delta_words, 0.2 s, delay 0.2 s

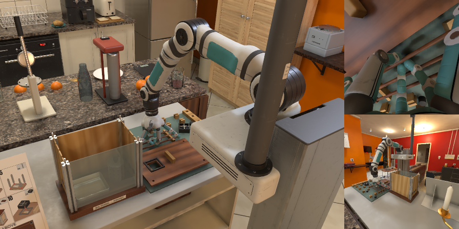R -41 902 1187, 11 98 -17, -53 21 82, 10, tips 0 -13 147, 113 -36 129, 8 10 146, -8 10 146, -112 -37 129. Base. Camera 935, 2 53 85, 100 -5 0

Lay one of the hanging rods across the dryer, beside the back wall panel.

R near 1 tipaway 0 close 10t500506498i499500501m496496498r503496498l501500501 B500500500
